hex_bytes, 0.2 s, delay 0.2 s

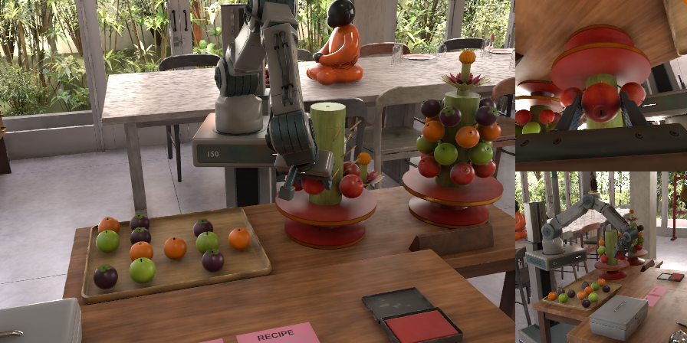R 113 419 997, 26 71 66, -93 0 37, 53. Base. Camera 590, -1 37 93, 100 2 0

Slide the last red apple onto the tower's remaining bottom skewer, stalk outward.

7F97F88C98008008008F6800800800
